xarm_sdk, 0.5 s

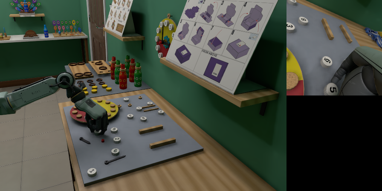R 353 -320 35, 0 0 -100, 18 -98 0, 15, tips 19 31 149, 20 80 150, 8 52 90, -13 48 79. Base. Camera -303 -932 610, 79 45 -42, 51 -86 2
arm.set_servo_cartesian([352.5, -319.9, 34.8, 179.9, 0.0, 10.5])
arm.set_gripper_position(113)
arm.move_thumb(19.1, 31.5, 148.5)
arm.move_index(20.4, 79.8, 150.2)
arm.move_middle(8.3, 52.0, 89.7)
arm.move_ring(-13.1, 48.4, 79.5)
base.move(0.0, 0.0, 0.0)

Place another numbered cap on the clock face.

arm.set_servo_cartesian([358.0, -295.8, 62.2, 180.1, -0.1, 27.9])
arm.set_gripper_position(0)
arm.move_thumb(20.6, 44.1, 145.4)
arm.move_index(21.6, 67.6, 146.9)
arm.move_middle(8.4, 51.3, 82.0)
arm.move_ring(-13.1, 48.5, 73.4)
